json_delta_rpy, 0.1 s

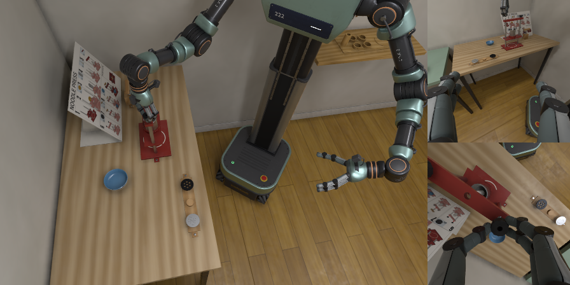R 588 -367 291, 1 0 -100, 17 99 0, 20, tips 0 -19 145, 12 19 146, -12 18 147. L 444 301 255, 29 -86 -41, -96 -27 -11, 126, tips 0 75 145, 12 -74 147, -12 -74 147. Base. Camera 1066 151 1152, -49 -23 -84, -49 87 5

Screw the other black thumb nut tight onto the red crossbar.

{"right": {"position": {"x": -0.1, "y": 0.1, "z": -2.3}, "grip": 0.04}}
